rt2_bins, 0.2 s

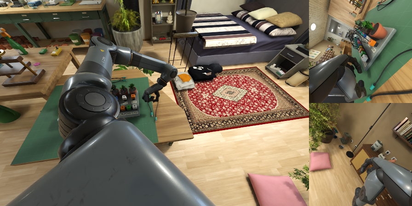R 391 -338 298, -1 0 -100, -20 -98 0, 28, tips 17 16 108, 27 77 109, 6 44 75, -13 40 67. L 372 332 82, -35 -30 -89, 80 -58 -12, 10, tips 17 -28 108, 26 -64 109, 6 -44 75, -13 -40 67. Base. Head 43 54. Camera 103 50 622, 42 40 -81, 68 -73 0

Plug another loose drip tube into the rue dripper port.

0 128 128 128 128 128 128 181 128 128 128 128 128 128 128 128 128 128 128 128 119 120 125 121 136 151 228 128 128 128 128 128 128 128 128 128 128 128 128 128 128 128 128 128
